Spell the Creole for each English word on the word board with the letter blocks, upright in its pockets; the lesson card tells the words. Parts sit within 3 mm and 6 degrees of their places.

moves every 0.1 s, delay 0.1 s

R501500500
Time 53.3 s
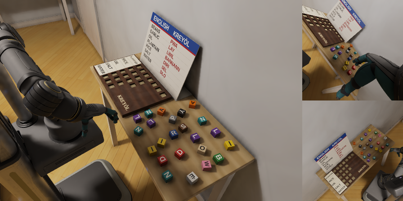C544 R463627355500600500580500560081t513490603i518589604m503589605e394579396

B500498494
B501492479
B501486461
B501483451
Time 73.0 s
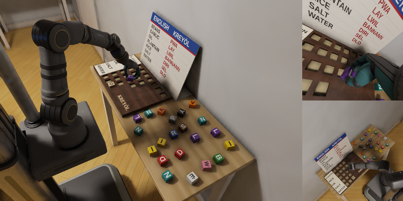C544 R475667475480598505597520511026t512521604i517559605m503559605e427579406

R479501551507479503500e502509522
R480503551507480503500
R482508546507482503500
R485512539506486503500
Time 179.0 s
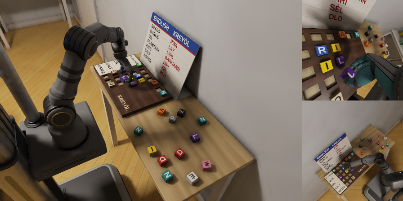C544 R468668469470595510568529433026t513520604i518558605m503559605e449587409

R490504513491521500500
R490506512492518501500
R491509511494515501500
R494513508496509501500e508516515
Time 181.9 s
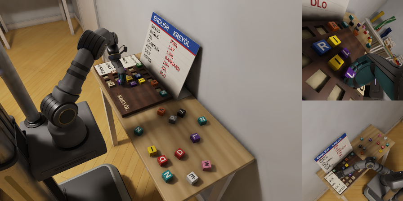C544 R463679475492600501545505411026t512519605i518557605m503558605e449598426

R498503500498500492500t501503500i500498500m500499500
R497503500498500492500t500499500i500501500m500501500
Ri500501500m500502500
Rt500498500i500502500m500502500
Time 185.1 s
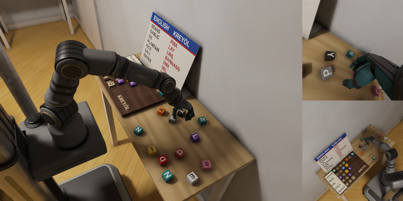C544 R536670399487599498599513511037t512515605i518564606m503564605e449584376

R530516468503481492500
R519518479502484493500
R511517488502488494500
R504512496501493496500
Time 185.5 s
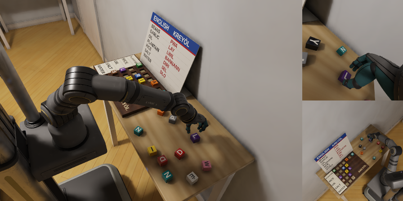C544 R548676386498600499593503536037t512515605i518564606m503564605e457595358

hold
R500502500
hold
hold
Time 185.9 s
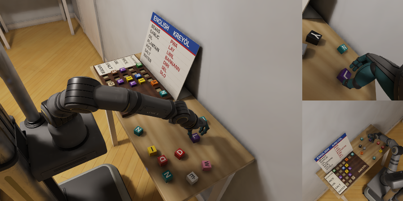C544 R549678386500600500592500540037t512515605i518564606m503564605e457597356

hold
R500509501t500504500i500496500m500497500
R500516502t500507500i500494500m500495500
R500516502i500494500m500495500
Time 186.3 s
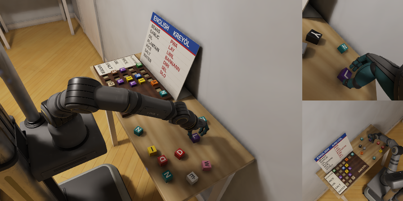C544 R548681386500600500592500540031t512518605i518561606m503561605e458598356

Rt500506500i500493500m500495500
Rt501502499i500497499m500499499
Rt501506498i500496498m500499499
R500498500t501511497i500494498m500498499
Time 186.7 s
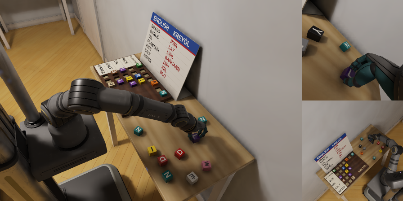C544 R548683386500600500592500540027t512519605i518558605m503559605e459598357

R500495500t501513497i499492498m500497499
R500487500
R500480500m500496499
R501476501
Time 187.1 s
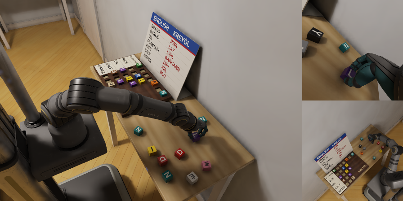C544 R548679386500600500592500540026t512520604i517558605m503559605e457597357

R501477501
R501484500
hold
hold
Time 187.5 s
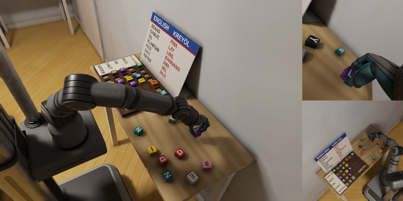C544 R549673386500600500592500540026t512520604i517558605m503559605e455595357

hold
R496494504500500501500
R491488511500500502500
R481485523501499503500
R472487535501499503500
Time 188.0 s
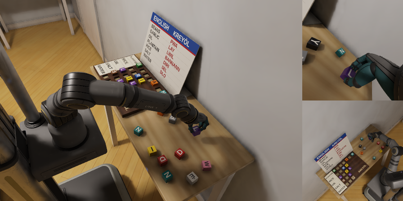C544 R547670388499600500592501540026t512520604i517558605m503559605e453592359

R464491544501499503500e481480519
R461495548501499504500
R459498548501499504500
R459499549501499504500
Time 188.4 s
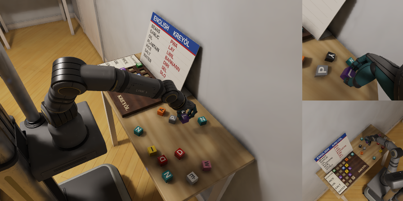C544 R534667404495600501591504541026t512520604i517558605m503559605e446585367

R458500549501499504500
R458500548502499504500
R457500547502499504500
R456500545502499504500
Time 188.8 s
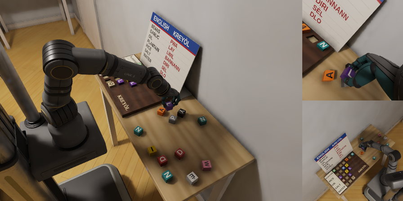C544 R518667422491600503590507542026t512520604i517558605m503559605e438579378

R454500545501499504500
R454499543501499504500
R452500542501499505500
R452501541501499505500
